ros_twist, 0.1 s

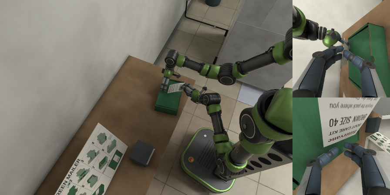R 573 8 900, -17 68 -72, -19 69 70, 12, tips 0 -15 145, 12 15 146, -12 14 146. L 457 -38 970, 93 -25 -25, -26 -2 -96, 0, tips 0 11 143, 12 -2 145, -12 -2 145. Base. Camera 254 632 2043, 29 -38 -88, -81 -58 -1

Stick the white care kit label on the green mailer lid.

right_twist: {linear: {x: 0.003, y: -0.012, z: 0.059}, angular: {x: 0.01, y: -0.01, z: 0.05}}
right_gripper: {position: 0.046}
right_thumb: {thumb_x: 0.000, thumb_y: 0.000, thumb_z: 0.000}
right_index: {index_x: 0.000, index_y: 0.000, index_z: 0.000}
right_middle: {middle_x: 0.000, middle_y: 0.000, middle_z: 0.000}
left_twist: {linear: {x: 0.000, y: 0.000, z: 0.000}, angular: {x: 0.00, y: 0.00, z: 0.00}}
left_gripper: {position: 0.000}
left_thumb: {thumb_x: 0.000, thumb_y: 0.000, thumb_z: 0.000}
left_index: {index_x: 0.000, index_y: 0.000, index_z: 0.000}
left_middle: {middle_x: 0.000, middle_y: 0.000, middle_z: 0.000}
cmd_vel: {linear: {x: 0.000, y: 0.000}, angular: {z: 0.00}}
